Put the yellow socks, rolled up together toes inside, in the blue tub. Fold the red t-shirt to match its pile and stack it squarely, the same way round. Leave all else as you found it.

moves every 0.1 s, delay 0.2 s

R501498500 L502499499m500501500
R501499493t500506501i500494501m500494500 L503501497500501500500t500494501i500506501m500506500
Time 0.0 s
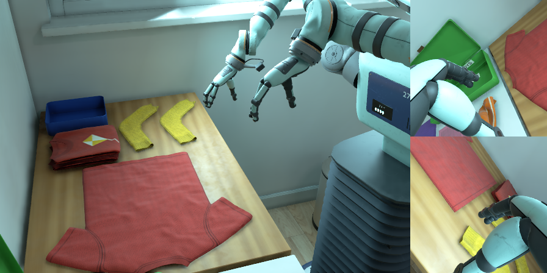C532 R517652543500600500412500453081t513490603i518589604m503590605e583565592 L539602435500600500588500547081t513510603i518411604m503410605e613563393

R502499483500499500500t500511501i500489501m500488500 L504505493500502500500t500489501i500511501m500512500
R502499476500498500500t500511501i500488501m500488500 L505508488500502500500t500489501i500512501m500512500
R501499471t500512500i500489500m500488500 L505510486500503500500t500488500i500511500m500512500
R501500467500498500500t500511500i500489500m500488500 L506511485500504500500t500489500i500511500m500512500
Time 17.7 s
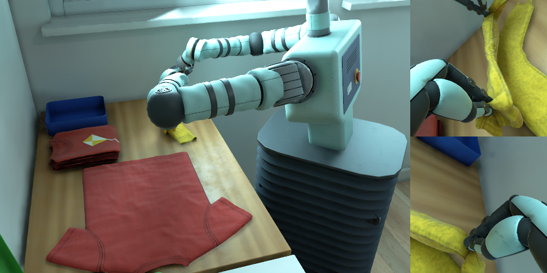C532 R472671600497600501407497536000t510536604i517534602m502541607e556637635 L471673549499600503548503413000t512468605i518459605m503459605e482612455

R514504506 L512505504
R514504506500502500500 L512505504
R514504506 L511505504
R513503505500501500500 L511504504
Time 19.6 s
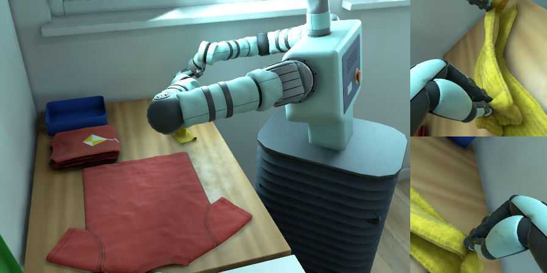C532 R481675604498600502408498540000t510536604i517534602m502541607e562638640 L479678552500600501548501413000t512468605i518459605m503459605e481616460

R503502501512501495500 L503501501487500493500
R503503499510501496500 L503502501490500495500
R502503499508500497500 L503502501493501496500
R501504498505500498500 L503502501495500498500
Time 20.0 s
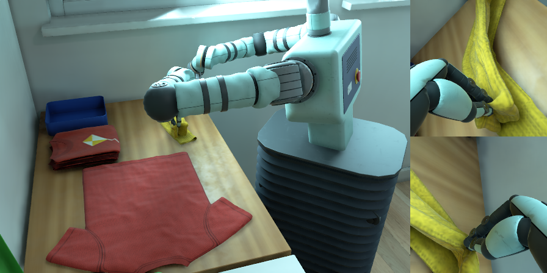C532 R483677605506597521408497540000t510536603i517534602m502542607e557637636 L480679552511598481547478415000t512467605i518459605m503459605e478613469

R501505497503500499500 L502503502497500499500
R500507496502500499500 L502505503498500499500t507460475
R500508495 L502506503
R499509493501500500500 L501506503499500500500
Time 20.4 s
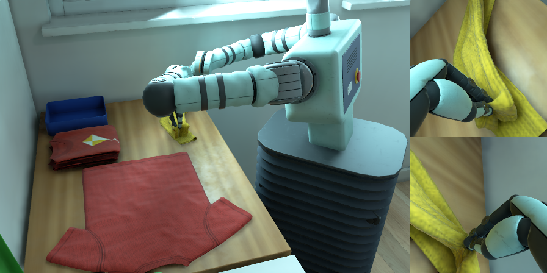C532 R483679604509596528408497539000t510536603i517534602m502542607e556638634 L480680552514596475546471416000t512467605i518459605m503459605e477613472

R498509492 L501506504
R499505495 L501504503
hold
hold
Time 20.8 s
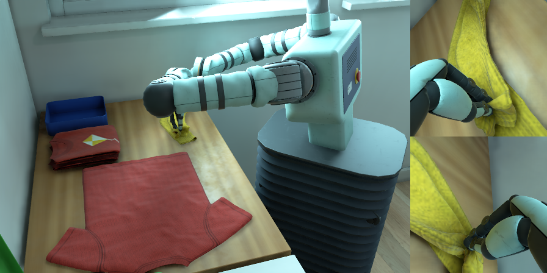C532 R482684601510595530408497539000t510536603i517534602m502542607e554641630 L481684554515595473546469417000t511467605i518459605m503459605e477616475

hold
hold
Ri496481487
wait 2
R501499500497500501500 L502499498504500502500
R501500501494500502500 L501500497508500504500
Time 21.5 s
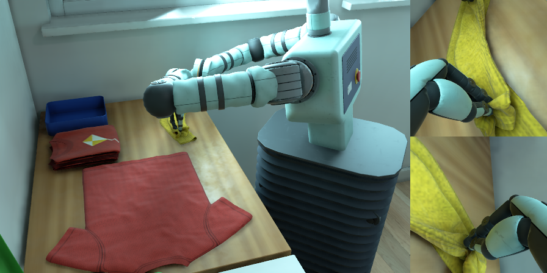C532 R481684601509595530408497539000t510536603i517534602m502542607e554641630 L481684554515595473546469417000t511467605i518459605m503459605e477616475

R500500501492500504500 L501501497511500506500
R500501501491500504500 L501502496514500508500
R500501501491500504500 L501502496514500507500
R500500501492500504500 L501501496512500506500
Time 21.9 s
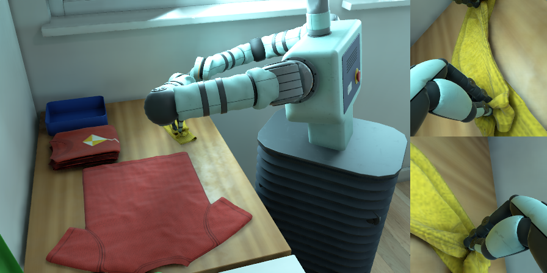C532 R481685601506598520408497540000t510536603i517534602m502542607e556641632 L480685553508599486548484414000t511467605i518459605m503459605e478618469

R501500502495499503500 L501500498507500504500
R501500501498499501500
hold
hold
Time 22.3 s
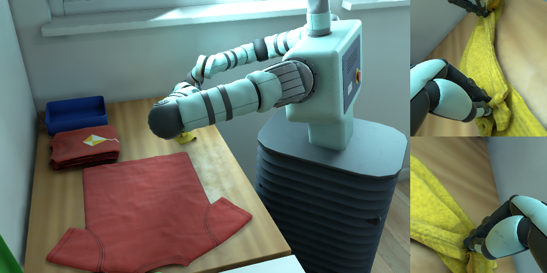C532 R481686601501599511408497539000t510536603i517534602m502542607e560642635 L480686552500600500548500412000t511467605i518459605m503459605e481623461

hold
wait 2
R500499499
hold
hold
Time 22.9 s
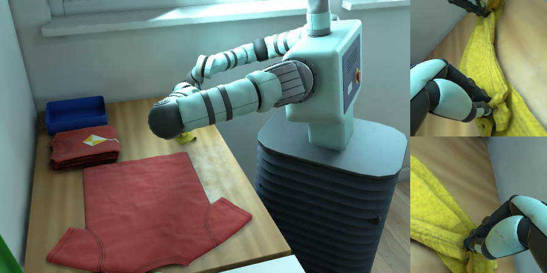C532 R480686601501599511408497539000t510536603i517534602m502542607e559642635 L480686553500600500548500412000t511467605i518459605m503459605e481623461

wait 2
Rt507532480i497483489m503485491 Lt507462477i496524485m502510493
Rt505517492i499498498m501497496 L501500499t504479490i498509495m501499498
Rt503491500i501518503m500512499 L501500499501500501500t502507499i500487501m500487500
Rt502476502i501529503m501521500 L501499499t501522500i500477501m501480501
Rt504471502i501526502m502519499 L501499499t503525500i501477500m501481501
Rt503476500i501521500m502515499 L502499499501500500500t501524499i500481499m501484500
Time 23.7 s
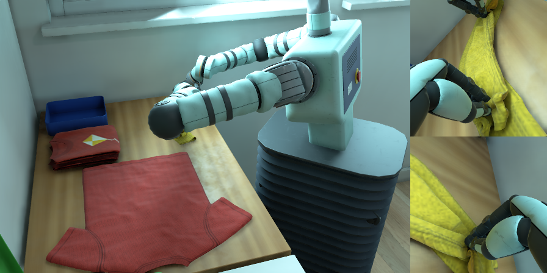C532 R480686601501599511408497539000t509537603i516538604m502545606e559642635 L480686552500600500548500412000t510466604i517457605m503454604e481623460

Rt502485499i500508500m501507499 L502499499t501517498i500488498m500492500
Ri500503500 L501499499i500492498
Rt500495499 L501498499t500504500i500499500m500500501
Rt500499499 L501498499501500501500t500487500i500509500m500504499
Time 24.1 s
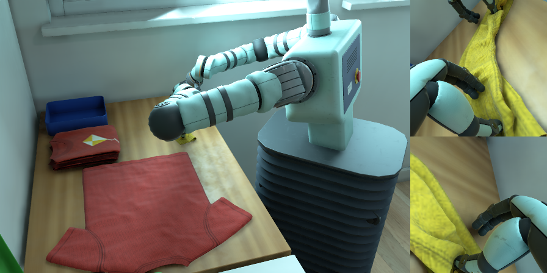C532 R480686601501599511408497539043t514509604i518566605m504565605e559642635 L480686552499600501548501412046t513492604i518432605m504434605e482623459

Rt500501500 Lt501471497i499519499m500508498
Rt499503500 Lt503459490i499525495m500512497
Rt499504501 Li500520495m500511497
Rt499504501 Lt501486496i500510498m500509499
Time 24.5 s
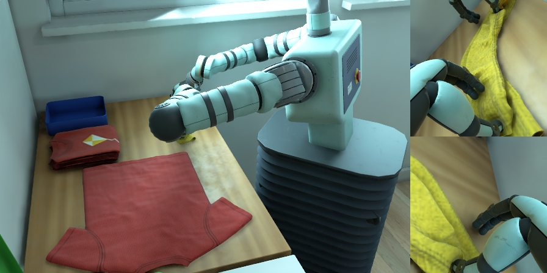C532 R480686601501599511408497539047t514506603i518566606m504566605e559642635 L480686552499600502548503412025t514479603i517442604m503439604e482623459

Rt499504501 Lt499500501i500504500
Rt500504501 Lt499504503i500502501m500502502
Rt500504500 Lt499505503i500501501
hold
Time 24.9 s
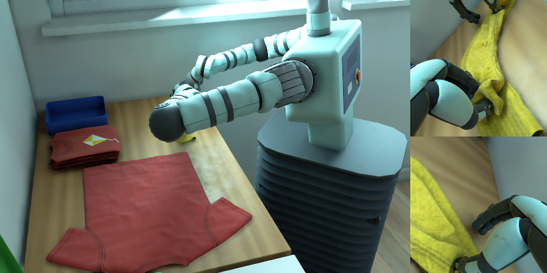C532 R480686601501599511408497539043t513510604i518566606m504566605e559642635 L480686552499600502548503412002t515464600i517450603m503449602e482623459

Lt499503502m500501501
Rt500502500 Lt499503501i500499501
Rt500501500
Lm500501500
R501498500 Lt500502500
R501496501 L501497500
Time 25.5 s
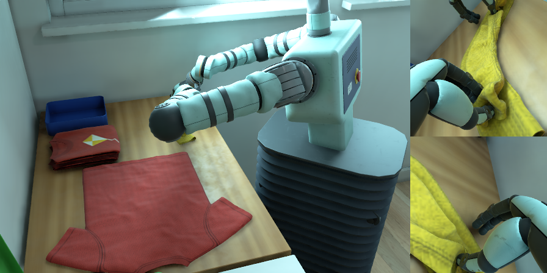C532 R480686601501599511408497539039t513514604i518566606m504566605e559642635 L480686552499600502548503412008t513471603i517450605m503450605e482623459

R500493501 L501494500
R500491500t500499500e496493501 L502492500
R500489500 L502491500t500501501
R500488500 L501489500
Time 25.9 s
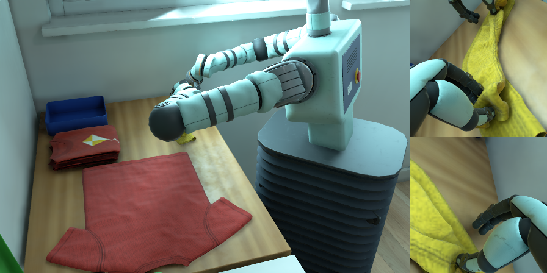C532 R480684601501599511408497539039t513514604i518566606m504566605e559641636 L480685552499600502548503412010t513473603i517450605m503451605e482622459

R499485499 L501486500
R499483498 L501484500
R499481498 L501481500
R499478498 L502479500
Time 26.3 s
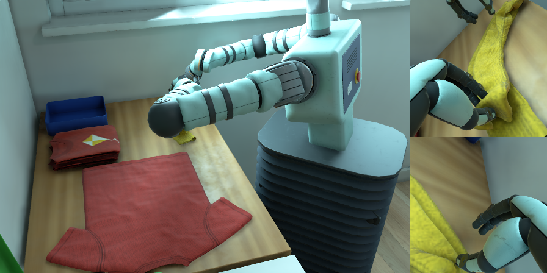C532 R479678601501599511408497539040t513513604i518566606m504566605e557638636 L480679552499600502548503412011t513474604i517450605m503451605e482619458

R499480498 L501481500
R500488499 L501489500
hold
L501498500i500497500m500497501
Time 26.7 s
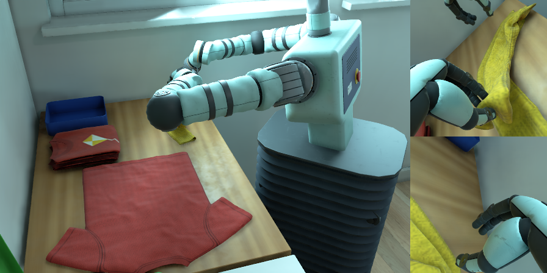C532 R478671600501599511408497539040t513513604i518566606m504566605e556635636 L480673551499600502548503412011t513474604i517450605m503451605e481615458

Lt500506500i500492500m500491501
Lt500512500i500487500m500486500
Lt500514500i500486500m500486500
Lt500510500
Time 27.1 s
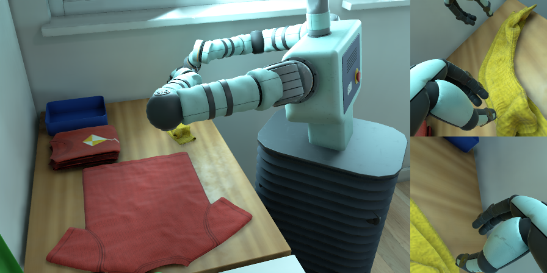C532 R478671600501599511408497539040t513513604i518566606m504566605e556635636 L480672551499600502548503412018t513476605i517445605m503446605e481614458

Lm500495500
hold
hold
R501498499e501510495
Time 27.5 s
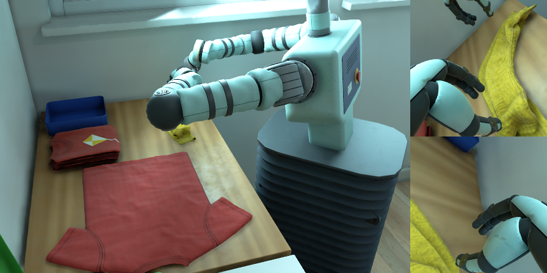C532 R478671600501599511408497539040t513513604i518566606m504566605e556635636 L480672551499600502548503412041t513487605i517434605m503434605e481614458

Re503527487
Re505537480
Re506538475
Re505536471
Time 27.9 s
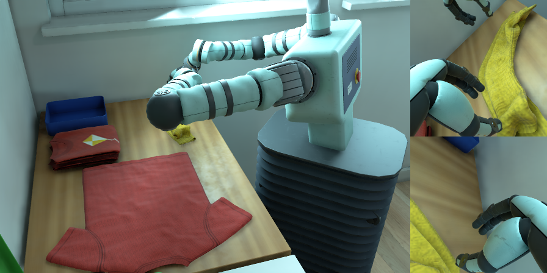C532 R478671600502599511408497539040t513513604i518566606m504566605e556640633 L480673551499600502548503412042t513488605i517433605m503433605e481614458

Re504530472
R502500500
hold
hold
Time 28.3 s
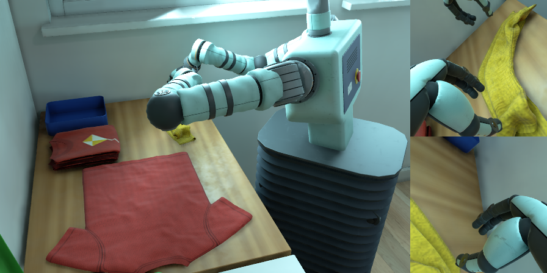C532 R478671600502599510408497539040t513513604i518566606m504566605e559657621 L480672551499600502548503412042t513488605i517433605m503433605e481614458

R509497501499499500500t500505500i500495500m500495500 L502496503499504500500t500505500i500495500m500495500
R517496502498497500500i500490500m500490500 L502494506498508499500t500507500i500493500m500493500
R522496502498495501500i500494500m500495500 L503492509496511498500
R525495503497494501500t500504500i500494500m500495500 L503491510495513498500e495488515
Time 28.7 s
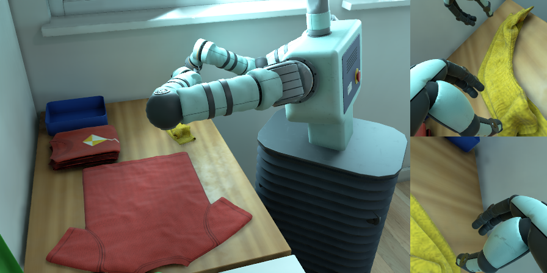C532 R481671600502600510407498538036t513515604i518564606m504564605e560657622 L481672552499600501544502410046t513490605i517431605m503431605e481614458

R527495503496493500500t500504500m500497500 L503491511495514499500
R529495502496493500500t500504500 L503490511495515499500
R528495502497494500500i500497499 L503490510495515499500
R526495502497494499500t501511498i500492498m500496499 L503490510496514499500
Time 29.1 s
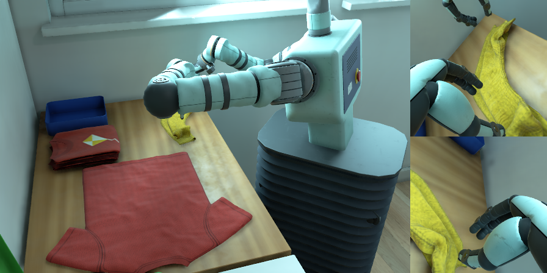C532 R493669601499600504404498528023t513521605i518556606m504556605e571662628 L481668557501600493522493403055t513495605i517427605m503427605e479609465

R523496502497495499500t500502500i500498500m500499500 L503492509496512499500
R518497502498496499500i500502500e513505504 L503494507497509500500
R510497501 L502496503498505500500
R504498499500499500500i500503500m500501500 L501497501
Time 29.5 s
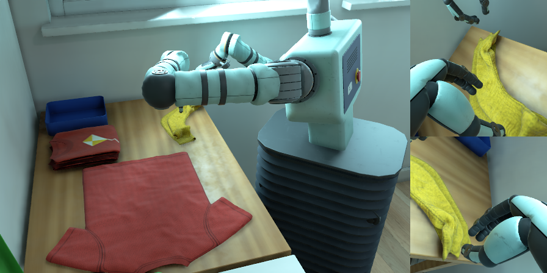C532 R502668602499600501402499521014t513526604i518552605m504554605e577664631 L482665560501599487506487401056t513495605i517427605m503427605e478607470

hold
hold
R506498502 L504499510501507501500t500497500i500504500m500503500
R512498503500499500500 L508500521501514500500t500495500i500506500m500505500
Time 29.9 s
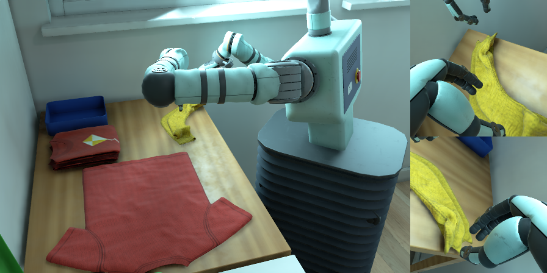C532 R503668602500600500402500519019t513524605i518556605m504555605e579665631 L482665561501599486503486401056t513495605i517427605m503427605e477607472

R514500504 L508500525501515500500t500495500i500506500
R514500504499499500500 L508500525502515500500t500495500i500505500m500505500
R513500503 L508501524502515500500t500499500i500501500m500501500
R512500503500499500500 L507502523502514500500t500490499i500506500m500503500
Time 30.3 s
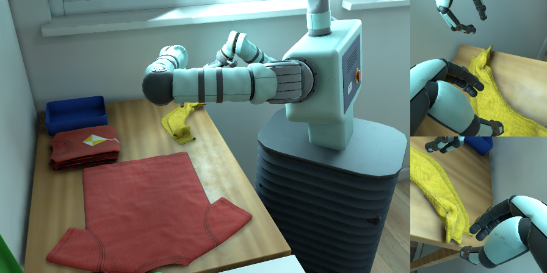C532 R509668604499600500402499518019t513524605i518556605m504555605e584666633 L485666571498599488481488403045t513490605i517433605m503432605e476610482

R512500503 L507503523502513500500t500499500i500501500
R513500503 L507503523502512500500t500493500i500505500m500503500
R512500503500499499500 L507503522502511500500t500502500i500498500m500501500
R512501503 L506504522501511500500
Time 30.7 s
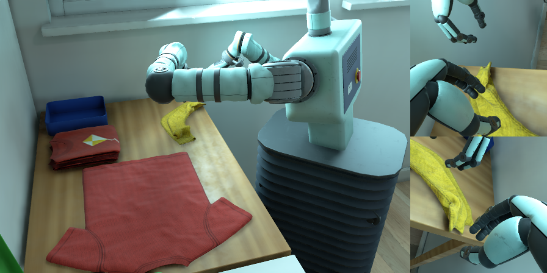C532 R514669605499600500401499517019t513524605i518556605m504555605e589666635 L488667582496600491462490408037t513485604i517436605m503434605e477615493

R512501503500499500500 L506506523501510499500
R513502503 L507507523502509499500
R514503503500499500500 L506509524503509499500
R514504503 L506511525503509499500
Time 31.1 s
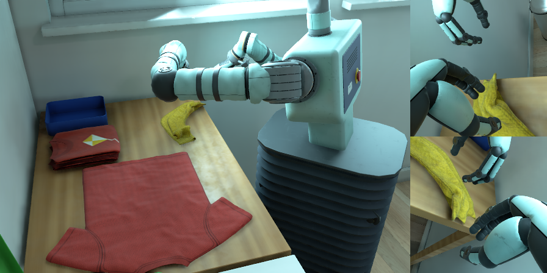C532 R518670607500600500401500516019t513524605i518556605m504555605e593667636 L490670591496600493449492414039t513487604i517435605m503435605e479618502

R512505503 L506513524502509499500
R511504502 L505513520502508500500
R509503501500499500500 L503512514502505500500
R506502500 L503510509501503500500
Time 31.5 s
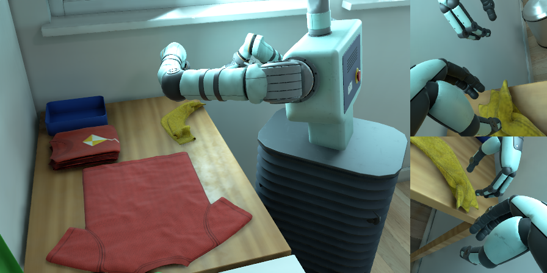C532 R524672609500600500401500515019t513524605i518556605m504555605e600668637 L492676602498600496437495422040t513487604i517434605m503435605e484624514

R503501500 L502509504
R502500499 L501508500
L500507498
R501499499 L500507498
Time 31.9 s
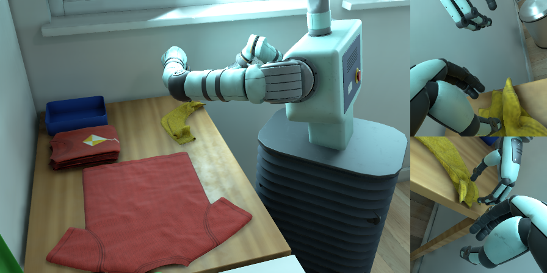C532 R526674609500600500401500514019t513524605i518556605m504555605e604669637 L493681606498600497434496425040t513487604i517434605m503435605e488628520

L500506499
R501499499 L501505499
L501505499
L501505498
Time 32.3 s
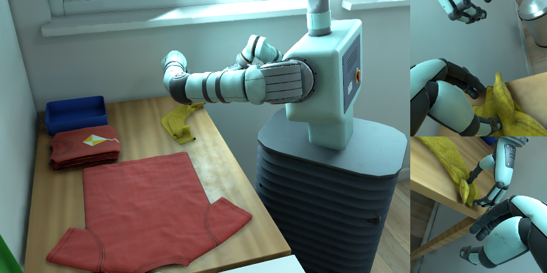C532 R526674609500600500401500514019t513524605i518556605m504555605e605669637 L493685606498600497434496425040t513487604i517434605m503435605e489631521

hold
L500499499
hold
hold
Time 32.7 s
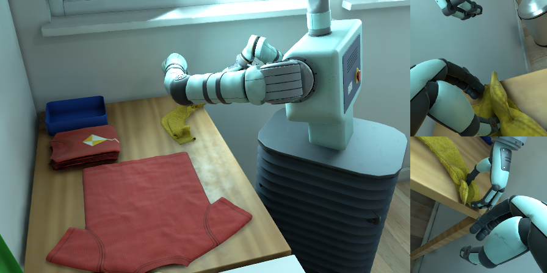C532 R526674609500600500401500514019t513524605i518556605m504555605e605669637 L493687606497600497434496425040t513487604i517434605m503435605e490632521

hold
hold
L500498498
R500498498 L500498497
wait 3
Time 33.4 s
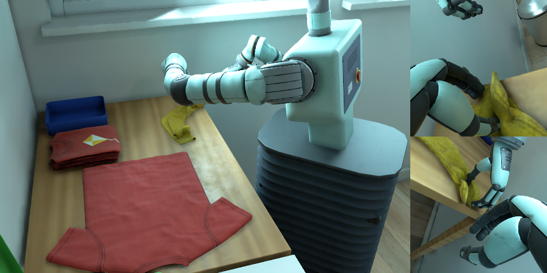C532 R526674609500600500401500514019t513524605i518556605m504555605e605669637 L492687606497600497434496425040t513487604i517434605m503435605e489632520

L501500499501500499500
L501501499
L500501498501500499500
hold
hold
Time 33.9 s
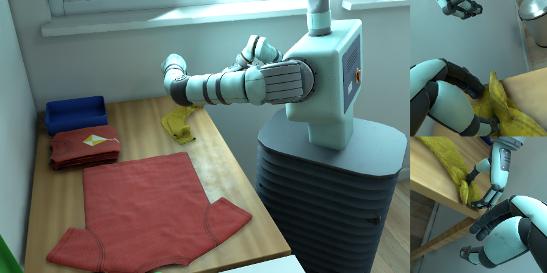C532 R526674609500600500401500514019t513524605i518556605m504555605e604669637 L492687606498600498434497425040t513487604i517435605m503435605e489632520

Lt500498500i501502500m500503500
Lt500495500i500505500m500505500
hold
Li500504500m500505500
Lt500496500i500504500m500505500
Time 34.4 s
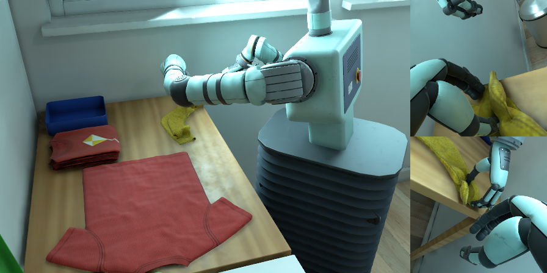C532 R526674609500600500401500514019t513524605i518556605m504555605e604669637 L492687606499600498434498425035t512485604i518437605m503438605e489632520

Lt500496500i500504500m500505500
Li500504500m500505500
Lt500495500i500504500m500505500
Li500504500m500505500
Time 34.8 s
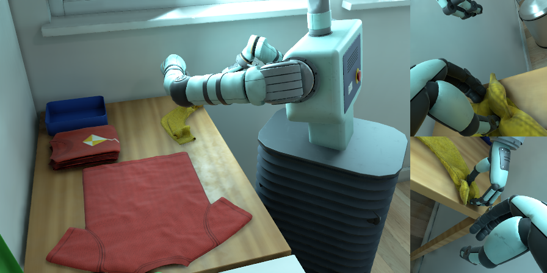C532 R526674609500600500401500514019t513524605i518556605m504555605e604669637 L492687606499600498434498425029t512484604i518440605m503443605e489632520

Lt501495500i500504500m500505500
Lt501495500i500504500m500505500
Lt501494500i500504500m500505500
Lt501494500i500504500m500505500
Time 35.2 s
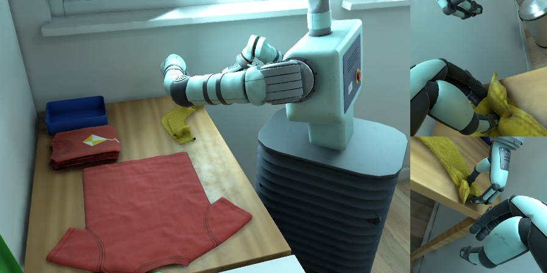C532 R526674609500600500401500514019t513524605i518556605m504555605e604669637 L492687606499600498434498425022t512482605i518445605m503449605e489632520

Lt500493500i500505500m500505500
Lt500493500i500505500m500505500
Lt500492500i500505500m500505500
L501501499t501497499i500506500m500506500
